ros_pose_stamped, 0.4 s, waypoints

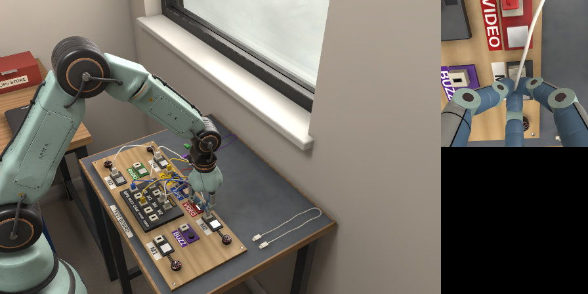R 382 -219 70, 0 0 -100, 56 -83 0, 0, tips 0 -8 148, 8 4 148, -6 4 149. Base. Camera -280 -744 934, 64 46 -61, 58 -81 0
pose: {position: {x: 0.3820, y: -0.2195, z: 0.0696}, orientation: {x: 0.956, y: 0.295, z: 0.000, w: 0.002}}
gripper: {position: 0.0001}
thumb: {thumb_x: 0.0000, thumb_y: -0.0081, thumb_z: 0.1484}
index: {index_x: 0.0079, index_y: 0.0043, index_z: 0.1483}
middle: {middle_x: -0.0060, middle_y: 0.0035, middle_z: 0.1486}
base: {forward: 0.0000, left: 0.0000, turn_left: 0.000}

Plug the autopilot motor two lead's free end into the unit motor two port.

pose: {position: {x: 0.3838, y: -0.2234, z: 0.0638}, orientation: {x: 0.956, y: 0.295, z: -0.002, w: 0.000}}
gripper: {position: 0.0000}
thumb: {thumb_x: 0.0000, thumb_y: 0.0029, thumb_z: 0.1424}
index: {index_x: -0.0052, index_y: -0.0027, index_z: 0.1403}
middle: {middle_x: 0.0060, middle_y: -0.0035, middle_z: 0.1406}
base: {forward: -0.0001, left: 0.0000, turn_left: 0.000}
